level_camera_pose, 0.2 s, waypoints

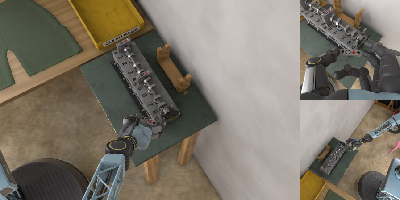R -26 1268 447, 33 67 66, 91 -2 -42, 60, tips 0 -41 176, 30 50 178, 0 42 178, -30 -26 119. Base. Camera 2252, -1 92 39, 100 1 0
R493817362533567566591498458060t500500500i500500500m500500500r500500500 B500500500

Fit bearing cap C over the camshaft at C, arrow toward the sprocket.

R497814364521567571597498474045t500512498m500483497
